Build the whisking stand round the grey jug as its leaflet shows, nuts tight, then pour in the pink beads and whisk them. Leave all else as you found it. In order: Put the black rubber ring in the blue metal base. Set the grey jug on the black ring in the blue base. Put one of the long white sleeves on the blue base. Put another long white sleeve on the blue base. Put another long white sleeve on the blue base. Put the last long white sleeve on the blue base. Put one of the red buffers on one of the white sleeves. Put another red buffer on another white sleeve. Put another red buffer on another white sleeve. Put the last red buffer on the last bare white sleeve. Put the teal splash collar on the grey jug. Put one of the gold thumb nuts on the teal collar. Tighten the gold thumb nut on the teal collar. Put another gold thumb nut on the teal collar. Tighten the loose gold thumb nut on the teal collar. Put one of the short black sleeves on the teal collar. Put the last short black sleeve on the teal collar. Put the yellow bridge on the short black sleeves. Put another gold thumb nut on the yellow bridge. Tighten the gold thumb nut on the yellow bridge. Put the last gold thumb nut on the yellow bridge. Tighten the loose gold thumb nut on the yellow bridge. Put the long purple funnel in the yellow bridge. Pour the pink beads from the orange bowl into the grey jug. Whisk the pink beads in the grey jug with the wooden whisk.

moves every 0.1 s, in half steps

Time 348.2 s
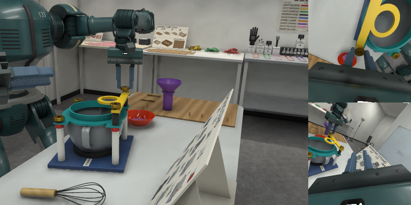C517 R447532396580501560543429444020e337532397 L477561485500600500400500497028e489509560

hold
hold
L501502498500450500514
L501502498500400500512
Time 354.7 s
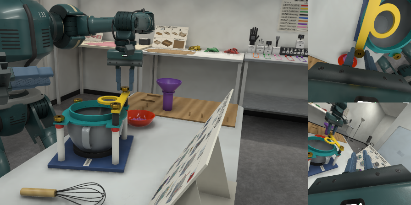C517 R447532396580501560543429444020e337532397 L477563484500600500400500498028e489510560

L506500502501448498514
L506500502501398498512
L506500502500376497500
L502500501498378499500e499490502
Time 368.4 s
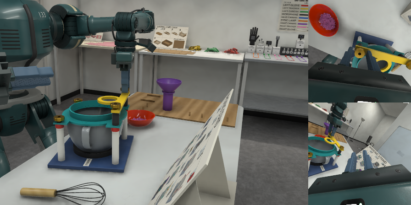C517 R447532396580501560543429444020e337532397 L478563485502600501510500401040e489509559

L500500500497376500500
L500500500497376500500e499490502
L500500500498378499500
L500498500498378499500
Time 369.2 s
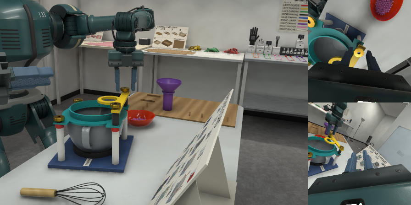C517 R447532396580501560543429444020e337532397 L478563485501600501595498532040e489506559

L500500500498378499500
L500502500498376499500
L500500500498376499500
L498500499498378499500e498490499
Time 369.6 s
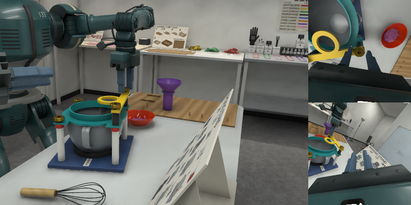C517 R447532396580501560543429444020e337532397 L478563485502600501534499594040e489505560

L500500500498376499500
L500500500498378499500
L500500500497378500500
L500498500497378500500e497486500
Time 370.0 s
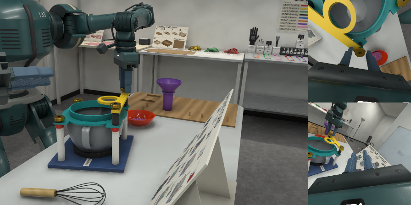C517 R447532396580501560543429444020e337532397 L478563485502600500448501586040e488503560

L500500500500382500500
L498500499500420500500
L500500500500468500500
hold
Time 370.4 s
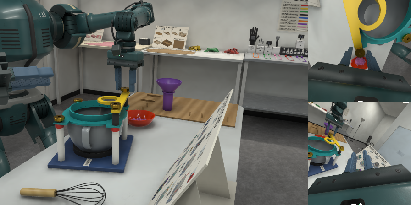C517 R447532396580501560543429444020e337532397 L478563485502600500410501543040e488501559

hold
L500500500500550500460
L500500497500600500500
L500502497500622500500
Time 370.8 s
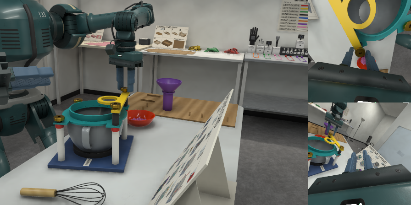C517 R447532396580501560543429444020e337532397 L478563485502600500430501572031e488503560

L501500496500622500500e502508501
L501500496500624500500
L501500496498622499500
L499500494498622499500e502508501
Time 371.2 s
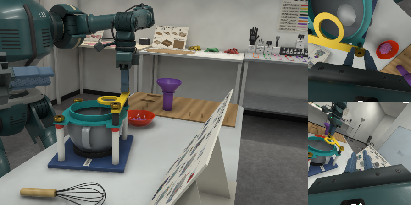C517 R447532396580501560543429444020e337532397 L478563485501600499512500599028e489505560

L499500494500624500500
L496500495500624500500
L496500495498622499500e500504500
L495500496499624502500
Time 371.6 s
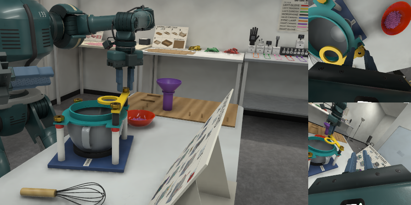C517 R447532396580501560543429444020e337532397 L477563484501600499585500553028e489506560

L495500496499624502500
L494500498499624502500
L494500498499624502500
L494502501499624502500e500500500
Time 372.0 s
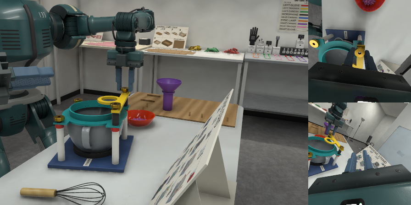C517 R447532396580501560543429444020e337532397 L477563484500600499594500467028e489508560

L494502501499624502500
L496502502500622500500
L496502502500622500500
L498502503500624500500
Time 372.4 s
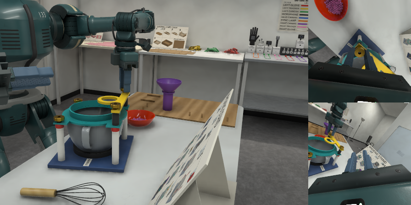C517 R447532396580501560543429444020e337532397 L477563485500600500534500406028e489509560

L498502503502624501500
L499502504502622501500
L499502504502624501500e500498500
L502502504500624500500
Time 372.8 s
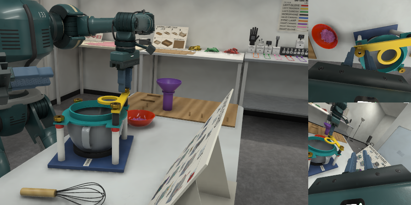C517 R447532396580501560543429444020e337532397 L477563485500600500447500415028e489510560

L502502504501618498500
L500500500500470500500
hold
hold
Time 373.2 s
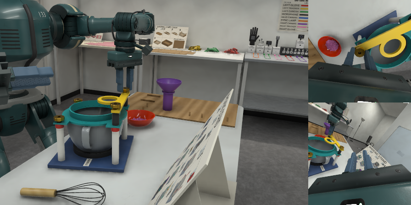C517 R447532396580501560543429444020e337532397 L477563485500600500436500423028e489511560

hold
hold
L502500501500514500500
L502500501500528500500
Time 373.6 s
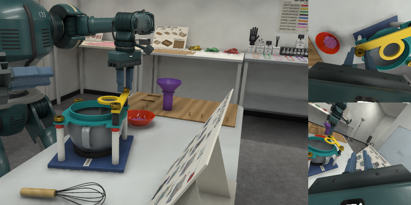C517 R447532396580501560543429444020e337532397 L477563485500600500438500422028e489511560

L502500501500538500500
L502500501500538500500
L502500501500538500500
L502500501500538500500
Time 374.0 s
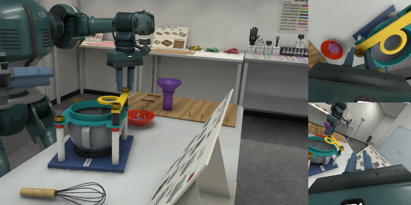C517 R447532396580501560543429444020e337532397 L477563485500600500420500440028e489511560

L502500501500540500500e500496500
L502500501500538500500
L500500503501526498500
hold
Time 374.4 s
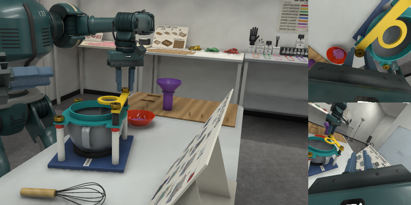C517 R447532396580501560543429444020e337532397 L477563485500600500409500458029e489511560

hold
hold
L502500501502504501515
L502500501502504501512
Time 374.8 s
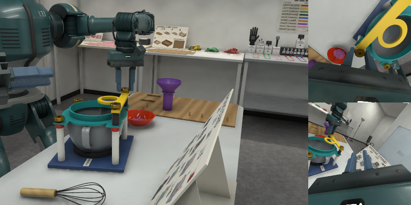C517 R447532396580501560543429444020e337532397 L478563485500600500408500460036e489511560

hold
hold
hold
hold
L499478502500500500496
